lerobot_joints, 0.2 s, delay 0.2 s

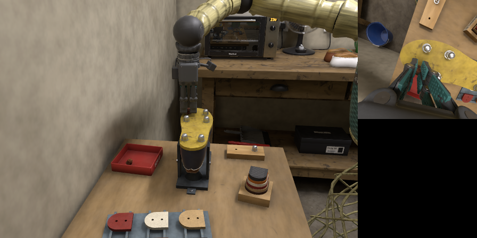R joints 101 25 79 104 98 82 69, 688 49 173, 0 -1 -100, -14 99 -1, 11. Torso joints 634. Camera 547 927 535, 18 -89 -41, -98 -19 -2
{"j1.pos": 100.9, "j2.pos": 24.7, "j3.pos": 79.4, "j4.pos": 103.8, "j5.pos": 98.1, "j6.pos": 82.2, "j7.pos": 69.5, "grip.pos": 10, "t1.pos": 634.4}

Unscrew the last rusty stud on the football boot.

{"j1.pos": 99.5, "j2.pos": 25.0, "j3.pos": 81.2, "j4.pos": 103.9, "j5.pos": 97.2, "j6.pos": 83.4, "j7.pos": 20.3, "grip.pos": 0, "t1.pos": 635.8}
